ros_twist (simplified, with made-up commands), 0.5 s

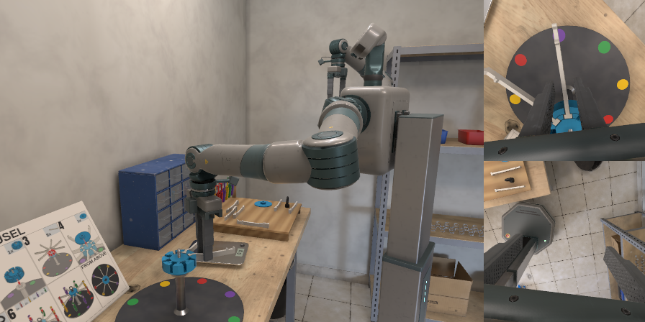R 337 -352 548, 0 0 -100, 0 -100 0, 128. L 254 652 159, 0 0 -100, -93 36 0, 30. Base. Camera -336 1221 571, 62 -76 -19, -78 -63 0

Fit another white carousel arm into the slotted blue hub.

right_twist: {linear: {x: 0.000, y: 0.000, z: 0.000}, angular: {x: 0.00, y: 0.00, z: 0.00}}
right_gripper: {position: 0.128}
left_twist: {linear: {x: 0.056, y: -0.099, z: 0.050}, angular: {x: 0.01, y: -0.01, z: 0.11}}
left_gripper: {position: 0.030}
cmd_vel: {linear: {x: 0.000, y: 0.000}, angular: {z: 0.000}}
